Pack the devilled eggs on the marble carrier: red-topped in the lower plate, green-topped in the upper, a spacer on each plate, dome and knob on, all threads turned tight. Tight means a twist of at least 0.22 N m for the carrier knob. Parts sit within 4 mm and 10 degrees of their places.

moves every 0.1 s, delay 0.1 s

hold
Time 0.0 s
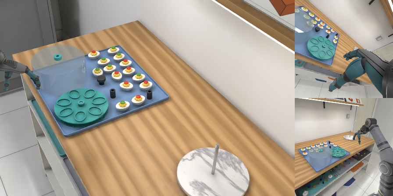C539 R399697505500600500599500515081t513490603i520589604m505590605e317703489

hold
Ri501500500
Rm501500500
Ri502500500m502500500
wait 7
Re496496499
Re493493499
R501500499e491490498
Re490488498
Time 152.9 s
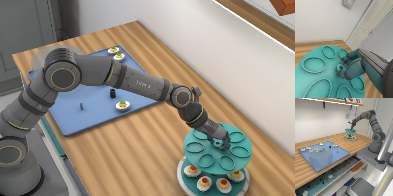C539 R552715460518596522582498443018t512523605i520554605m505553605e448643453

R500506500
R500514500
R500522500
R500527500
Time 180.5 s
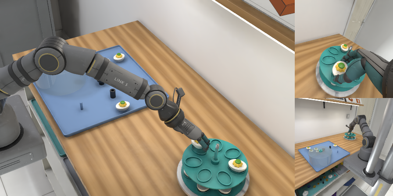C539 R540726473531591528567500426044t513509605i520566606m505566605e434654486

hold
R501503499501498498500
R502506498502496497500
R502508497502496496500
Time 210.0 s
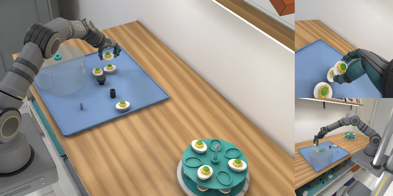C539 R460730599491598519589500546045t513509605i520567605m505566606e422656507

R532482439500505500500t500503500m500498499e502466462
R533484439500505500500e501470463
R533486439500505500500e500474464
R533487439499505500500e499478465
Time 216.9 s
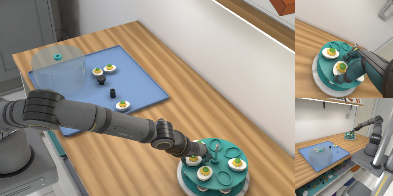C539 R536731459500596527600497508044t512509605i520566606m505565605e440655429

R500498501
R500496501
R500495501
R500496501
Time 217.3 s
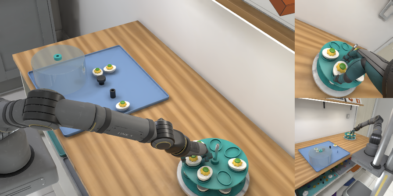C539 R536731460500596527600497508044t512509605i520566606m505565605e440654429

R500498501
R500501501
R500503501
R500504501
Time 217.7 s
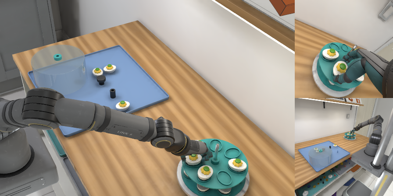C539 R536730460500596527600497508044t512509605i520566606m505565605e440654429

hold
hold
hold
hold
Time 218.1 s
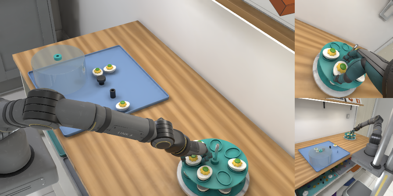C539 R536731460500596527600497508044t512509605i520566606m505565605e440654429

hold
hold
hold
hold
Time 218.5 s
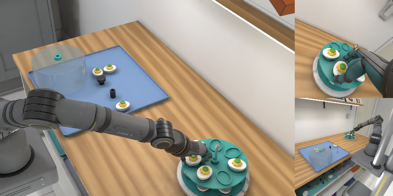C539 R536731460500596527600497508044t512509605i520566606m505565605e440654429

Rt500501500i500501500m500501500
Rt500498500i500504500m500505501
Rt500494500i500508500m500509501
Rt500494500i500508500m500508500
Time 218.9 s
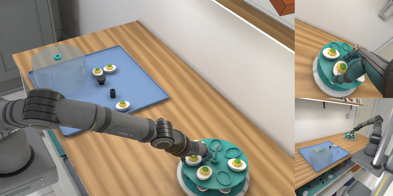C539 R536731460500596527600497508047t512508605i520568606m505568605e440654429

hold
hold
R500495500m500501500
R500488500
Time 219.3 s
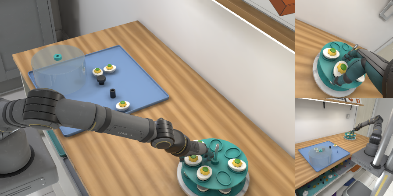C539 R536731460500596527600497508060t512503605i520576606m506575605e440654429

R501479499500502500500
R501473499499505500500
R503474496496511501500
R504479493494516501500
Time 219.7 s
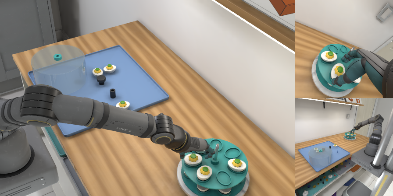C539 R536725460501596526600497506061t512502605i520576606m506576605e438651431

R505485490493520502500
R506489488493521502500
R507492487492522502500
R508495486492522502500
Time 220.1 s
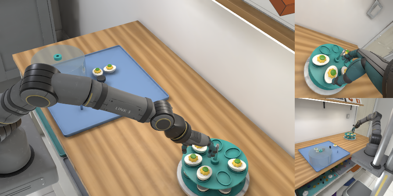C539 R537720456503598519599499486061t512502605i520576606m506576605e437645442

R508497487492522502500
R508499487493521503500e510505523
R508502487493521503500e512509520
R507506487493521504500
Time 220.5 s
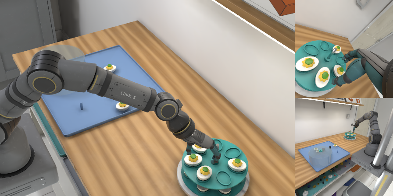C539 R540719452504599510592500461061t512502605i520576606m506576605e440644452

R506511489493520504500
R505514492494517504500
R503512495496511502500
R502506498498506501500
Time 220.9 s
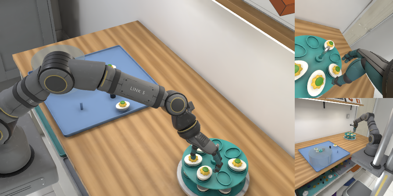C539 R542722447501600502581500441061t512502605i520576606m506576605e445649458

hold
R500500500
hold
hold
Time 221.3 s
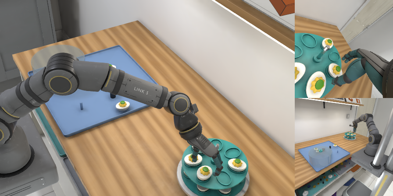C539 R543723447500600500577500437061t512502605i520576606m506576605e446651459

R500500500
hold
R500501499
hold
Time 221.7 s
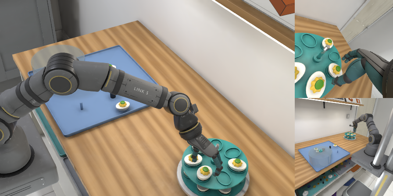C539 R543723447500600500577500437061t512502605i520576606m506576605e446651459

hold
hold
hold
hold
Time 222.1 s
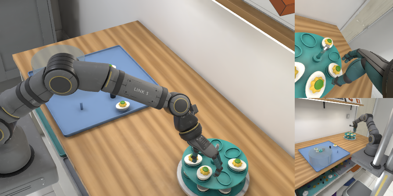C539 R542724446500600500577500437061t512502605i520576606m506576605e446651459

R500504501i500499500m500498500
R500509501t500503500i500496500m500495500
R500514501
R500515501t500503500i500496500m500496500
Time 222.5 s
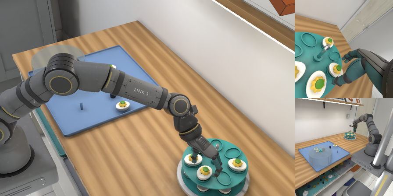C539 R542725447500600500577500437059t512503605i520574606m506574606e447651459

R500514500t500503500i500497500
R500513500t500503500
R500509500t500503500
Rt500501500i500499500m500498500
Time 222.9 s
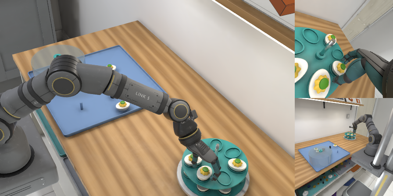C539 R542730447500600500577500437051t512507605i520570606m505570606e448653460

Rt500501500i500498500
Rt500499500i500500499m500499500
Rt500502500i500499500
Ri500501500m500501500
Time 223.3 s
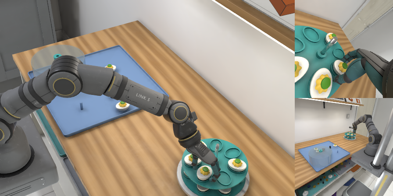C539 R542731447500600500577500437048t512508605i520569605m505569606e448653460

Rt500504500i500495501m500495500
Rt500504500i500495500
Rt500504500i500495500m500494500
Rt500504500i500496500
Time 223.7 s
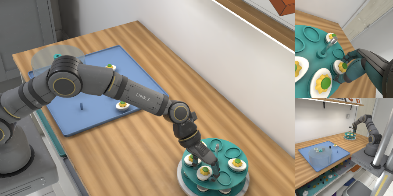C539 R542731447500600500577500437042t513511605i520566606m505565606e448653460

Rt500505500
Rt500503499m500498499
R500497500t500503499i500498499m500497499
R500492500i500497499m500496499
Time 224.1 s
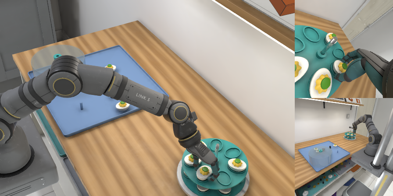C539 R542731447500600500577500437035t513515605i520562606m505562606e448653460

R500484500500499499500
R499476500500498496500
R499481500500497492500
R498495500500495487500
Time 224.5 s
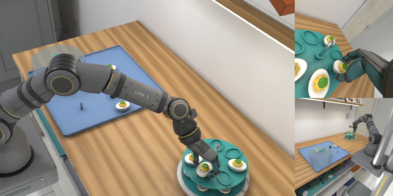C539 R542727447502600500578499438033t513515604i520560605m505560605e446651460

R498506500500495487500t500503500
R498508500501496492500
hold
hold
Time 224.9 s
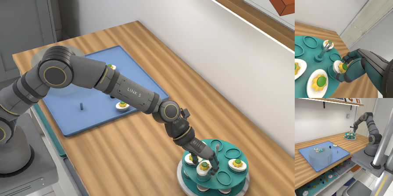C539 R542726447515599501580488442032t513515604i520560605m505560605e443647462

Rt500502500m500499500
hold
hold
R500503500497499500500t500502500
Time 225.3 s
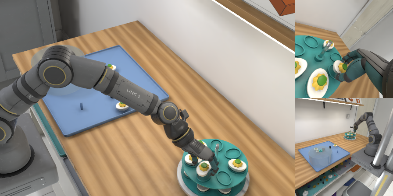C539 R542727447515599502581488442033t513515605i520560605m505560605e443647462

R501506500495498499500t500501500
R501509500495498499500
R501510501
R500509500
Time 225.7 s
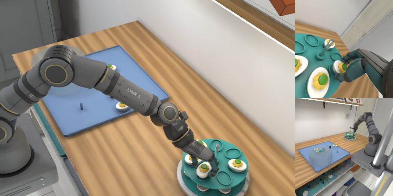C539 R542728447516599498582486444033t513514605i520560605m505560605e444648464

R500508500499500500500
hold
hold
hold
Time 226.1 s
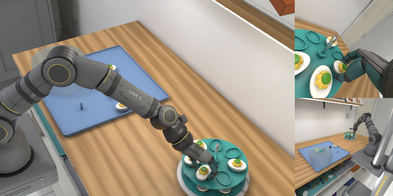C539 R542731447516599497582485444033t513514605i520560605m505560605e445649466

hold
hold
hold
hold
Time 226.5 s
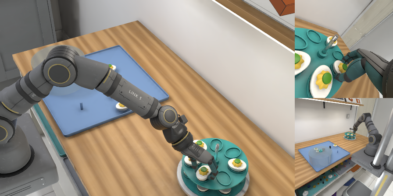C539 R542731447516599496582485444033t513514605i520560605m505560605e445649466

hold
hold
hold
hold
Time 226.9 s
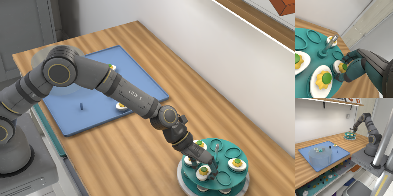C539 R542731447516599496582485444033t513514605i520560605m505560605e445649466

Rt500501500i500501500m499500500
Rt500499500i500504500m500504500
Rt500496500i500508500m500508500
Rt500495500i500507500m500508500
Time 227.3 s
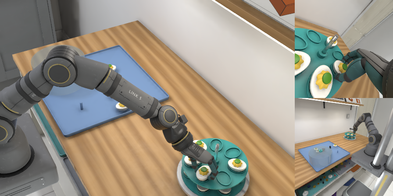C539 R542731447516599496582485444035t513514605i520562605m505561605e445649466

hold
hold
R500494500
R500487500
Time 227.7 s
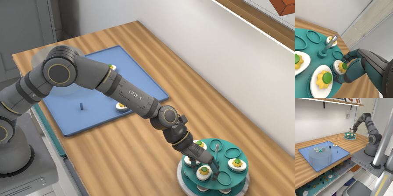C539 R542731447516599496582485444047t512509605i520569605m505569605e445649466

R499477502500498500500
R497470506500495501500
R493470514499489501500
R488474524499483502500
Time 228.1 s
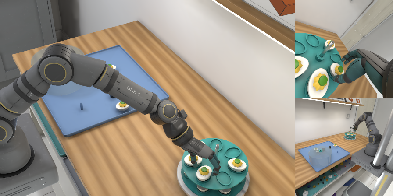C539 R542725447516599497583485446047t512509605i520569605m505569605e442646464

R483481532499479502500
R480486538499477502500
R477490543498476502500
R476493546498476502500
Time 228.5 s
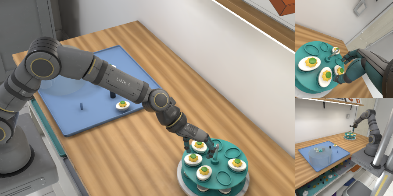C539 R537718457515599499593486465047t512509605i520569605m505569605e435640462

R475495547498476503500
R474496549498476502500
R473498550498476502500
R473499552498476502500
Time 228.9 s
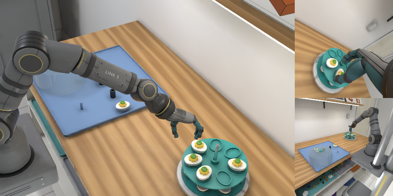C539 R529716473513599500599487493047t512509605i520569605m505569605e429635460

R472501552498476502500
R472501552498476501500
R472502553498476501500e497498494
R472503554497476501500e500500494
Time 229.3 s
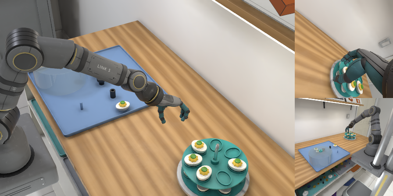C539 R519716490511599500597489522047t512509605i520569605m505569605e425633460

R472504554497476501500e503502496
R471505554497476501500
R471505555498476500500
R471506554498476500500
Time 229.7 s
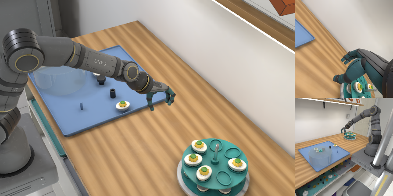C539 R509717509511599499587491548047t512509605i520569605m505569605e425633459

R471506554498476500500
R471507555498476500500
R471507555498476500500
R471507554498476499500
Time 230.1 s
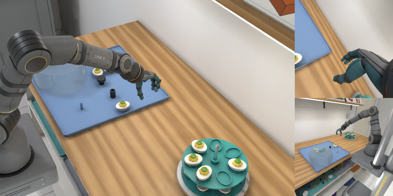C539 R499719527511599499570493571047t512509605i520569605m505569605e428635460

R471508554498476499500
R471508554498476499500
R471509553498476499500
R471509553498476498500
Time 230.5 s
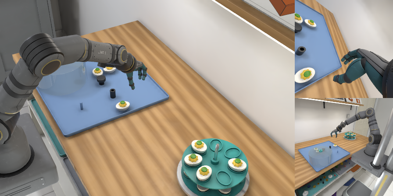C539 R489721546512599499547495588047t512509605i520569605m505569605e435640464

R472510552499476498500
R472511551499476498500
R473511550499476498500e523534523
R473511549499476498500
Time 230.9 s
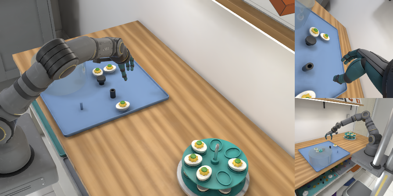C539 R480725564514599501521496598047t512509605i520569605m505569605e442648471

R473512549499476498500
R474513548499476498500
R475514546499476497500
R476515543500476497500
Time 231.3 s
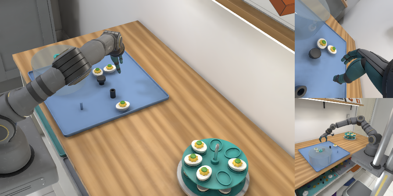C539 R470729581516599503492498600047t512509605i520569605m505569605e448661481

R477516541500476497500
R479517537500477497500
R483519530500480498500
R488520522501483498500
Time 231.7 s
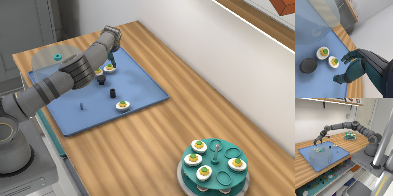C539 R462734596518598507464500593047t512509605i520569605m505569605e448675494

R493514512501489499500
R497508505
hold
hold
